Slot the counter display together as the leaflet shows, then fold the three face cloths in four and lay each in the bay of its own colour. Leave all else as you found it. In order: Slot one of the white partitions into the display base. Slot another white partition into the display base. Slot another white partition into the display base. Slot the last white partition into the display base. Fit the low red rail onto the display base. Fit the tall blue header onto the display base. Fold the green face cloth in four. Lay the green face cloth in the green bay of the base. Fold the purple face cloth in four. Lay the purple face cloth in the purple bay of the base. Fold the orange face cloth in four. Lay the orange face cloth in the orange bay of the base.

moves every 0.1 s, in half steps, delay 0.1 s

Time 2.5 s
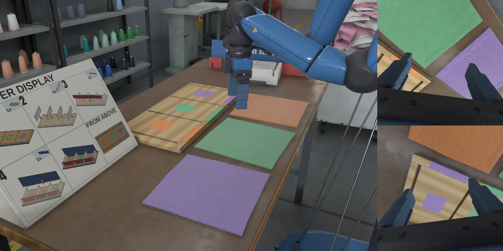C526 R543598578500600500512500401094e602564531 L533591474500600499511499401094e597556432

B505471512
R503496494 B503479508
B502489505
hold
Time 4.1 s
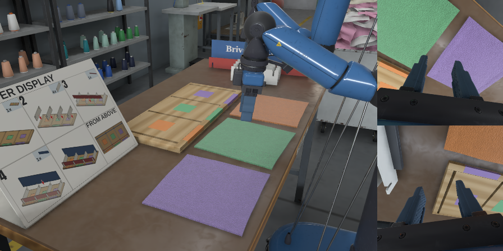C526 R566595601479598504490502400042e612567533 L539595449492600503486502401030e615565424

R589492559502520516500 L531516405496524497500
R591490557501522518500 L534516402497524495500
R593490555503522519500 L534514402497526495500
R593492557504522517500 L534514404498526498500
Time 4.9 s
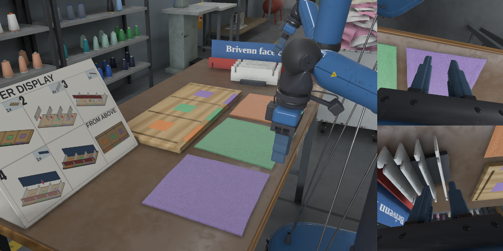C526 R598592622460590514465499406030e618566538 L553602407494600504449501414031e631568417

L505504480
hold
hold
R468528514
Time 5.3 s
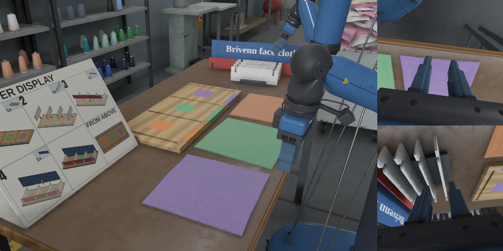C526 R597592621460591514465499406030e618566538 L554603405494600504448500415031e632568417

R436554523500502500500
R424564526
R424562526
R438564522
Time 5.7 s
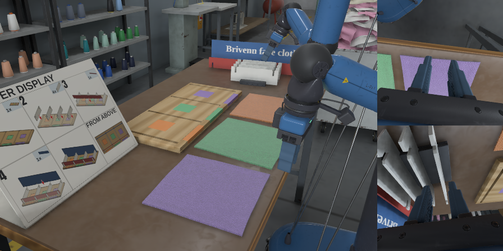C526 R582605627460591514465499406030e615566540 L554603405494600504448500415031e632568417

R455566516
R468566510
R479562507
R489538505
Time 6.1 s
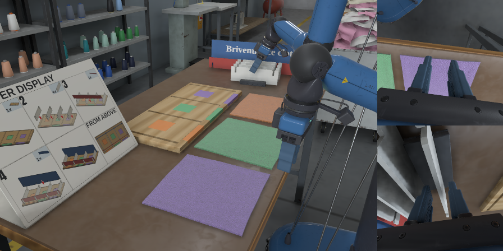C526 R574620629460591514465499406030e613566543 L554603405494600504448500415031e632568417

R498512502
hold
R500498500500500500470
R500498500
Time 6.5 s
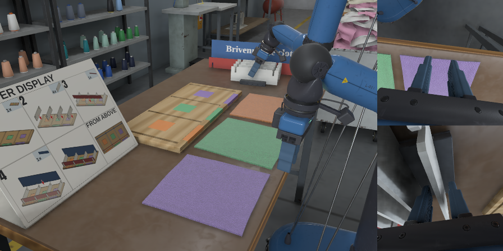C526 R574621630460591514465499406030e613566543 L554603405494600504448500415031e632568417

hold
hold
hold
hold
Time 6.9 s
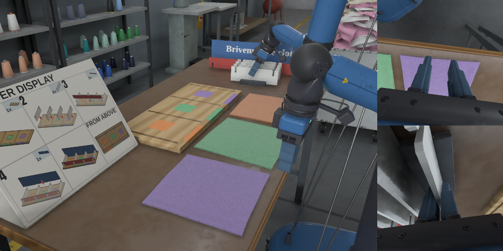C526 R574621630460591514465499406010e613565543 L554603405494600504448500415031e632568417

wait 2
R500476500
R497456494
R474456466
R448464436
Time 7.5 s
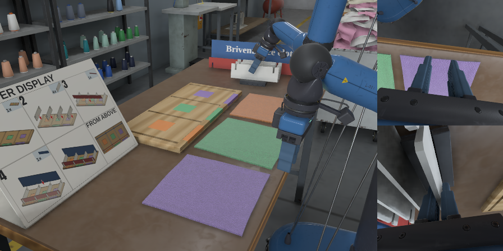C526 R573615628460591515464500407011e613566540 L554603405494600504448500415031e632568417

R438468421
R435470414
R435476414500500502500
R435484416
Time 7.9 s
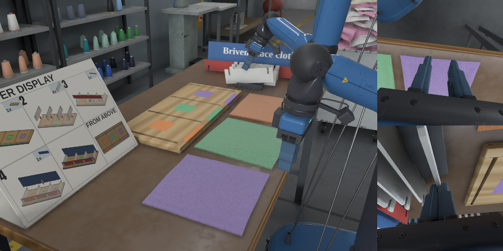C526 R560608611461591516464501407005e615567529 L554603405494600504448500415031e632568417

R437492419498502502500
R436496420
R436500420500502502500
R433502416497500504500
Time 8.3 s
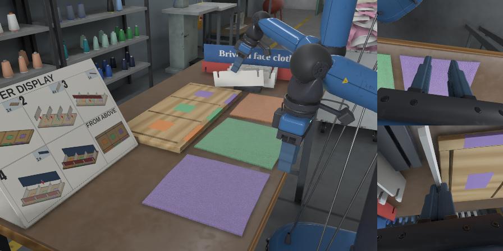C526 R546606593462591517462501408006e619567522 L554603405494600504448500415031e632568417

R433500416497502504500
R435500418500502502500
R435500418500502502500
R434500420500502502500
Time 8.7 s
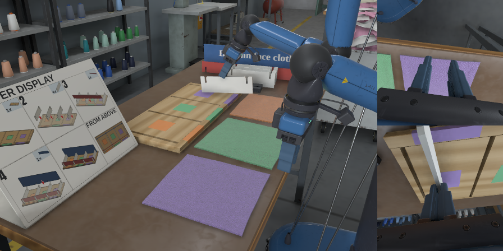C526 R531607575461590518460501408005e620567522 L554603405494600504448500415031e632568417

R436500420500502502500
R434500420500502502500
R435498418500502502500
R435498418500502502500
